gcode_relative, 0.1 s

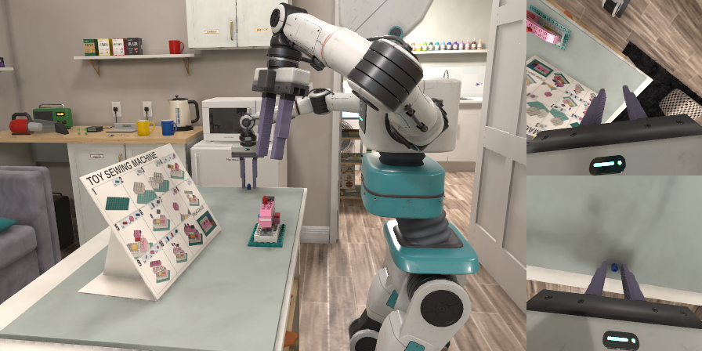R 545 -487 850, 0 0 -100, 100 3 0, 33. L 354 313 1141, 15 13 -98, -68 73 -1, 41. Base. Camera 242 1166 1303, 14 -96 -24, -99 -14 -2

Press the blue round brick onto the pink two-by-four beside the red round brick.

T1 G91 G1 X0.0 Y0.0 Z0.0 A0.0 B0.0 C0.0 S0.0
